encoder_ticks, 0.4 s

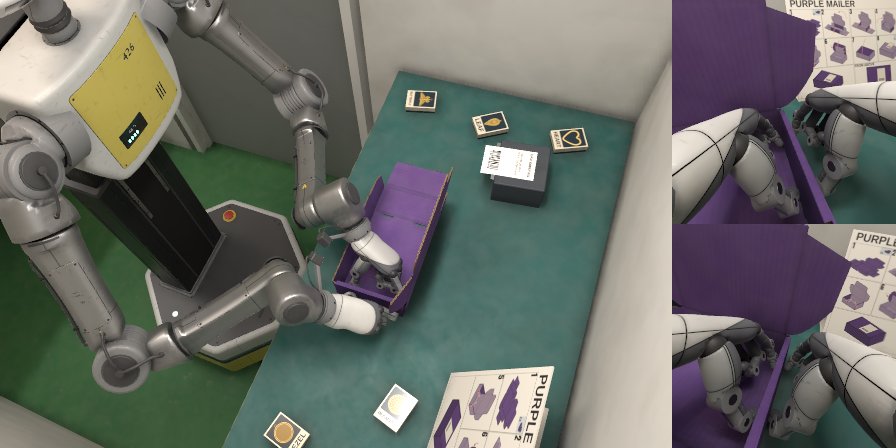R joints 25 34 -43 106 22 -58 67, 640 -125 24, 2 41 -91, 100 -4 1, 41, tips 13 12 131, 16 91 132, 7 47 80, -11 43 71. L joints 33 12 -54 91 7 -58 84, 636 -100 20, 3 -52 -85, -100 -5 0, 42, tips 12 -11 130, 16 -91 132, 7 -47 80, -11 -43 71. Torso joints 759. Base. Camera 874 -486 1188, -29 39 -87, 91 39 -13
2329,2440,1559,3250,2293,1388,2811,41,13,12,131,16,91,132,7,47,80,-11,43,71,2427,2190,1429,3083,2131,1386,2998,42,12,-11,130,16,-91,132,7,-47,80,-11,-43,71,759,0,0,2048

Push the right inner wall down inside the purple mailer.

2322,2441,1565,3254,2288,1388,2818,45,12,8,131,16,91,132,7,47,80,-11,43,71,2420,2188,1434,3086,2120,1387,3007,40,13,-13,129,16,-91,132,7,-47,80,-11,-43,71,759,0,0,2048
